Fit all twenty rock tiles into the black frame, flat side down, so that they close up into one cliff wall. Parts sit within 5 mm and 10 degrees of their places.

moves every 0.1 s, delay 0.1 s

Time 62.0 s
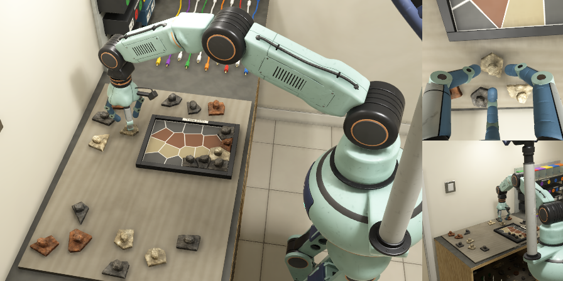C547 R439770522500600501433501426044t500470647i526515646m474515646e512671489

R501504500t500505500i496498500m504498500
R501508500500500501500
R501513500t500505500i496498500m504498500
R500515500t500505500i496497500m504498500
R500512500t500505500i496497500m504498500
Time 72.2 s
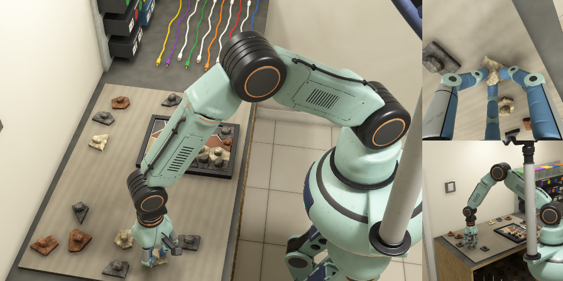C547 R468776411499600499402499478017t500484646i517509646m487508646e520647432

hold
R500496500
R500490500
R500480500
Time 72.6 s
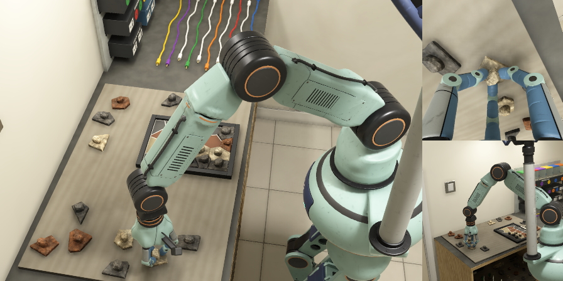C547 R467776411499600499402499478017t500484646i516509645m487508646e521646432

R500471501
R501473506500498500500
R503481514500495500500
R505490528500489500500
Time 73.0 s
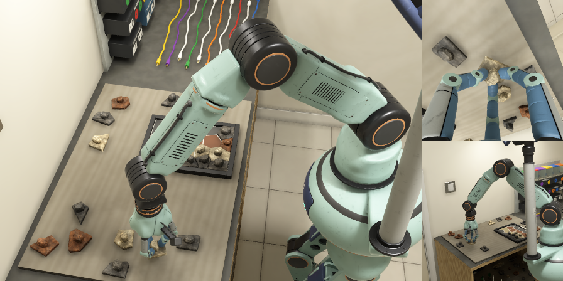C547 R468766412499600499403499477017t500484646i516509645m487508646e525640434

R507496542500483500500
R509500552500480500500
R510500557500478500500
R510500558501477500500
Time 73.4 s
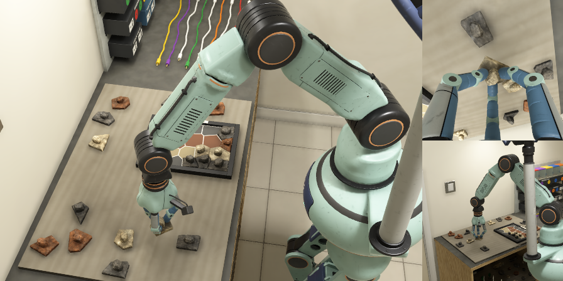C547 R471763429499600499411498455017t500484646i516509645m487508646e527635443

R510500559501476500500i485493492
R510500560500476500500
R510499559500476500500
R511500559501476500500
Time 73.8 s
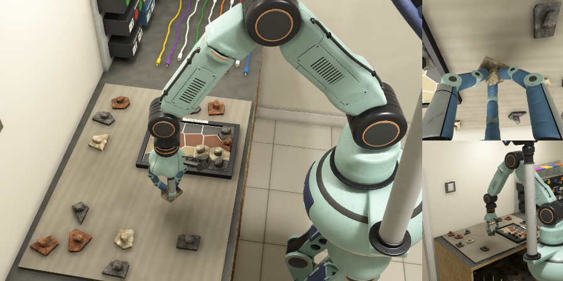C547 R475763455499600498431498427017t500484646i516509645m487508646e530632457

R511500559501476500500
R510500559501477500500
R509499556501478500500
R508500548501480500500
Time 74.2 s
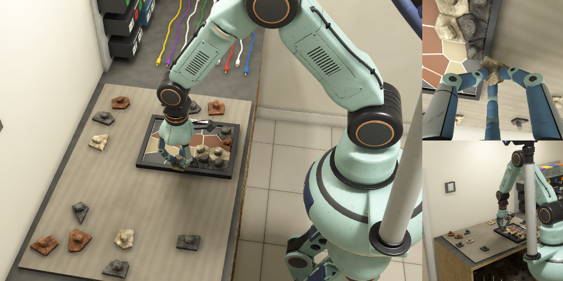C547 R480763481499600498460498408017t500484646i516509645m487508646e532631469

R506500537501485500500
R504503522501491500500
R502507510500496500500
R500512502500499500500
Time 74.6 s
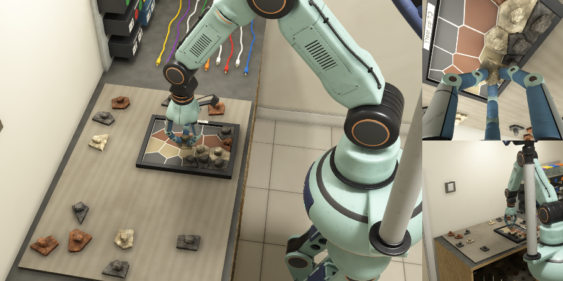C547 R483764497499600498482498402017t500484646i516509645m487508646e533632478

R500515500
R500512499
R500508499
R500503500
